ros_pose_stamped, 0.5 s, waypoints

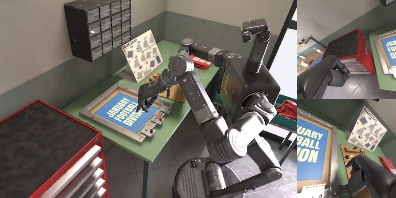R 390 -254 91, 1 0 -100, 52 -86 0, 41, tips 15 8 125, 15 85 126, 6 43 74, -10 41 66, -22 39 59. L 502 255 401, 0 0 -100, -100 0 0, 0, tips 13 -48 121, 21 -45 123, 5 -51 125, -12 -51 122, -28 -88 110. Base. Camera 515 948 975, -1 -79 -61, -100 -2 5
right_pose: {position: {x: 0.3898, y: -0.2545, z: 0.0911}, orientation: {x: -0.963, y: -0.268, z: -0.003, w: 0.001}}
right_gripper: {position: 0.0409}
right_thumb: {thumb_x: 0.0152, thumb_y: 0.0079, thumb_z: 0.1248}
right_index: {index_x: 0.0151, index_y: 0.0846, index_z: 0.1256}
right_middle: {middle_x: 0.0058, middle_y: 0.0432, middle_z: 0.0740}
right_ring: {ring_x: -0.0098, ring_y: 0.0406, ring_z: 0.0659}
right_little: {little_x: -0.0217, little_y: 0.0388, little_z: 0.0595}
left_pose: {position: {x: 0.5019, y: 0.2550, z: 0.4007}, orientation: {x: -0.708, y: 0.706, z: 0.000, w: 0.000}}
left_gripper: {position: 0.0000}
left_thumb: {thumb_x: 0.0127, thumb_y: -0.0482, thumb_z: 0.1214}
left_index: {index_x: 0.0209, index_y: -0.0454, index_z: 0.1234}
left_middle: {middle_x: 0.0052, middle_y: -0.0506, middle_z: 0.1251}
left_ring: {ring_x: -0.0121, ring_y: -0.0507, ring_z: 0.1217}
left_little: {little_x: -0.0276, little_y: -0.0881, little_z: 0.1096}
base: {forward: 0.0000, left: 0.0000, turn_left: 0.000}

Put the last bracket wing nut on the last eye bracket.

right_pose: {position: {x: 0.3885, y: -0.3832, z: 0.0908}, orientation: {x: -0.994, y: 0.105, z: -0.001, w: -0.001}}
right_gripper: {position: 0.0143}
right_thumb: {thumb_x: 0.0151, thumb_y: 0.0260, thumb_z: 0.1249}
right_index: {index_x: 0.0151, index_y: 0.0656, index_z: 0.1256}
right_middle: {middle_x: 0.0058, middle_y: 0.0432, middle_z: 0.0742}
right_ring: {ring_x: -0.0098, ring_y: 0.0407, ring_z: 0.0656}
right_little: {little_x: -0.0214, little_y: 0.0392, little_z: 0.0592}
left_pose: {position: {x: 0.5018, y: 0.2546, z: 0.4010}, orientation: {x: -0.708, y: 0.706, z: -0.001, w: 0.000}}
left_gripper: {position: 0.0006}
left_thumb: {thumb_x: 0.0211, thumb_y: -0.0824, thumb_z: 0.0982}
left_index: {index_x: 0.0190, index_y: -0.0274, index_z: 0.1131}
left_middle: {middle_x: 0.0049, middle_y: -0.0383, middle_z: 0.1183}
left_ring: {ring_x: -0.0122, ring_y: -0.0512, ring_z: 0.1218}
left_little: {little_x: -0.0275, little_y: -0.0875, little_z: 0.1101}
